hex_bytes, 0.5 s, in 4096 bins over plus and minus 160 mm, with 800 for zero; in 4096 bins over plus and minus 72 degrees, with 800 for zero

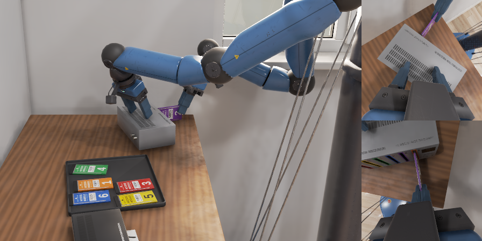R 18 612 1578, -39 91 -18, -41 0 91, 4. L -115 573 1455, 30 89 35, 77 0 -64, 60. Camera 660, 1 38 92, 100 -3 0

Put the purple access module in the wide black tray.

8145E554891C7D78EFFFF8787DB6A6804808803004
